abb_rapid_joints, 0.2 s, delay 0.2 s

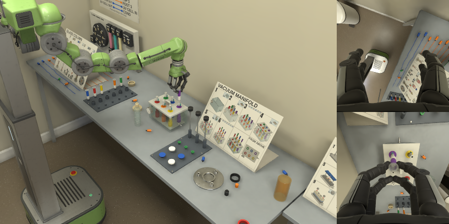R joints 22 39 33 33 131 132 -72, 621 -416 220, 0 0 -100, -100 -2 0, 9, tips 19 -11 147, 18 14 147, -18 6 144, -18 -6 144. L joints 85 10 77 28 114 156 -133, 121 686 285, 0 -1 -100, 95 32 0, 126, tips 18 74 147, 18 -74 147, -18 -74 147, -18 74 147. Torso joints 791. Base. Camera -418 -1652 1204, 51 64 -58, 78 -62 0
T_ROB_R: MoveAbsJ [22.1,39.1,32.6,33.2,131.5,132.2,-71.8], vmax, fine, tool0;
T_ROB_R: g_MoveTo 9.0;
T_ROB_R: Set_thumb [18.9,-10.8,147.0];
T_ROB_R: Set_index [18.4,14.2,146.7];
T_ROB_R: Set_middle [-18.4,5.8,143.8];
T_ROB_R: Set_ring [-18.4,-6.5,143.7];
T_ROB_L: MoveAbsJ [85.4,10.3,76.7,28.3,113.5,155.5,-133.1], vmax, fine, tool0;
T_ROB_L: g_MoveTo 126.1;
T_ROB_L: Set_thumb [18.4,74.0,146.6];
T_ROB_L: Set_index [18.4,-74.1,146.5];
T_ROB_L: Set_middle [-18.4,-74.1,146.5];
T_ROB_L: Set_ring [-18.4,74.1,146.5];
Set_torso [790.9];
Set_base [0.0,0.0,0.0];

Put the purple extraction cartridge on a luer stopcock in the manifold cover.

T_ROB_R: MoveAbsJ [21.9,39.3,32.1,33.2,131.7,131.8,-71.3], vmax, fine, tool0;
T_ROB_R: g_MoveTo 0.0;
T_ROB_R: Set_thumb [18.9,-1.0,143.1];
T_ROB_R: Set_index [18.4,-0.2,141.0];
T_ROB_R: Set_middle [-18.4,-0.2,141.3];
T_ROB_R: Set_ring [-18.4,-0.5,141.2];
Set_base [0.1,0.0,0.0];
